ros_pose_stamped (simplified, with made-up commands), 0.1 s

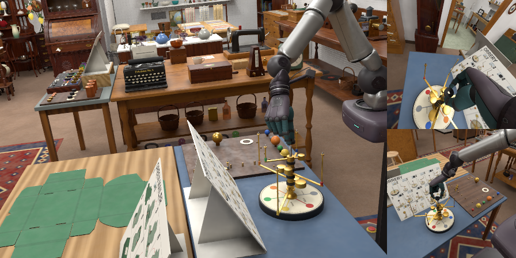R 461 295 232, -22 12 -97, 51 86 -1, 12, tips 15 28 125, 15 66 126, 6 43 67, -10 41 60, -21 40 54. Base. Camera 773 1422 736, -1 -93 -36, -99 5 -9
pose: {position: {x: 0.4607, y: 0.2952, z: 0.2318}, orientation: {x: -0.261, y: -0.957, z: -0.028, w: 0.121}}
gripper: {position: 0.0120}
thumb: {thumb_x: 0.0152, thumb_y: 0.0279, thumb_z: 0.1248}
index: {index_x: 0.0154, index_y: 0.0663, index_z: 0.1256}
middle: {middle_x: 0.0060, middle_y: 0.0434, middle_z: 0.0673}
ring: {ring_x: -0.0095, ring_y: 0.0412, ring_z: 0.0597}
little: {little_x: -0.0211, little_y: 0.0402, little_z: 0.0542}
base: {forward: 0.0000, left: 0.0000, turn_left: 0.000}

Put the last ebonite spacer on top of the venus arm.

pose: {position: {x: 0.4605, y: 0.2944, z: 0.2211}, orientation: {x: -0.261, y: -0.957, z: -0.028, w: 0.123}}
gripper: {position: 0.0000}
thumb: {thumb_x: 0.0153, thumb_y: 0.0331, thumb_z: 0.1237}
index: {index_x: 0.0160, index_y: 0.0611, index_z: 0.1244}
middle: {middle_x: 0.0059, middle_y: 0.0435, middle_z: 0.0675}
ring: {ring_x: -0.0097, ring_y: 0.0412, ring_z: 0.0598}
little: {little_x: -0.0208, little_y: 0.0403, little_z: 0.0542}
base: {forward: 0.0000, left: 0.0002, turn_left: 0.000}
